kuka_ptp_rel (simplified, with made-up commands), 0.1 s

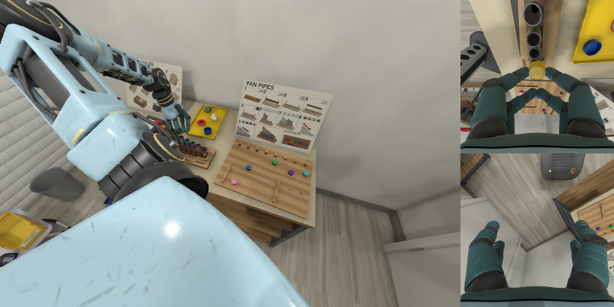R joints -12 123 35 119 128 -90 -47, 365 -262 406, 0 0 -100, 0 100 0, 112, tips 19 -66 131, 19 66 131, -19 66 131, -19 -66 131. L joints 24 126 -73 100 -35 50 -15, 238 577 182, 14 -22 -96, 85 53 0, 19, tips 19 17 131, 19 -18 131, -19 -7 127, -19 6 127. Torso joints 727. Base. Head 52 53. Camera 97 60 659, 37 48 -80, 79 -61 0

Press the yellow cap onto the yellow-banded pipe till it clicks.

L: PTP_REL {A1 0.58, A2 -0.08, A3 -1.12, A4 -1.33, A5 0.49, A6 0.56, A7 -1.34}
L: GRIP(4.5)
